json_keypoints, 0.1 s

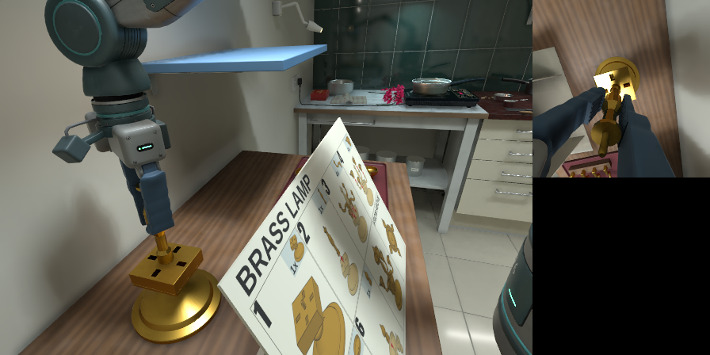R 653 337 177, 0 1 -100, 96 -28 0, 26. Base. Camera 300 524 412, 53 -72 -45, -82 -57 -5
{"arm": {"points": [652.3, 336.5, 297.4, 630.5, 344.0, 177.4, 674.6, 330.9, 177.4]}, "base": [0.0, 0.0, 0.000]}

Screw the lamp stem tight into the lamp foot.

{"arm": {"points": [648.9, 330.8, 297.8, 642.3, 338.5, 177.8, 656.7, 324.5, 177.8]}, "base": [0.1, 0.2, 0.000]}
